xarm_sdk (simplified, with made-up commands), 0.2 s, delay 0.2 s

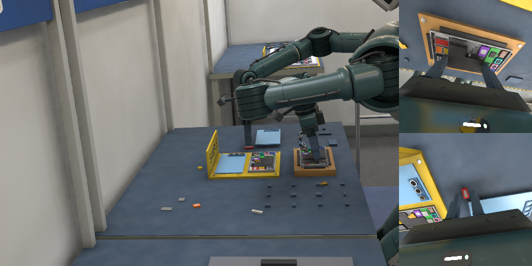R 543 -51 30, 0 0 -100, 38 -93 0, 23. L 282 39 47, -19 -8 -98, 34 -94 1, 79. Base. Camera -207 1544 592, 49 -83 -29, -87 -48 -9
right.set_servo_cartesian([543.5, -50.6, 29.8, -179.9, -0.3, 22.3])
right.set_gripper_position(179)
left.set_servo_cartesian([282.2, 39.4, 46.8, 179.7, 12.0, 20.0])
left.set_gripper_position(610)
base.move(0.0, 0.0, 0.0)

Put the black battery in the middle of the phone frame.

right.set_servo_cartesian([543.5, -50.7, 23.7, -179.9, -0.3, 22.3])
left.set_servo_cartesian([282.9, 39.2, 43.7, 179.7, 12.0, 20.1])
left.set_gripper_position(566)
base.move(0.1, -0.2, 0.0)
